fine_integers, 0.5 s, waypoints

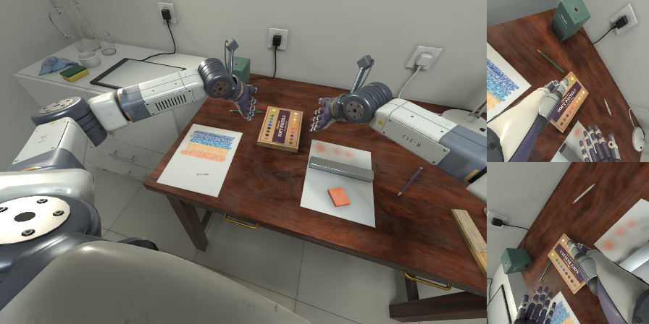R 672 141 925, 7 95 -31, 64 -28 -72, 30, tips 56 104 75, 26 143 97, 4 153 102, -17 145 98, -40 121 88. L 654 224 925, 48 -81 -33, -45 -55 71, 30, tips 55 -104 74, 27 -143 96, 4 -154 102, -18 -145 98, -40 -123 85. Base. Camera 117 36 1325, 55 30 -78, 47 -88 0
67214,14085,92540,-18220,-6054,-5425,2983,5586,10362,7474,2645,14349,9719,423,15341,10218,-1743,14485,9774,-3957,12063,8817,65408,22421,92507,19923,-1928,8334,2959,5520,-10393,7406,2673,-14344,9647,419,-15360,10165,-1776,-14502,9769,-3999,-12253,8541,0,0,0

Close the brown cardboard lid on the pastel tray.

done
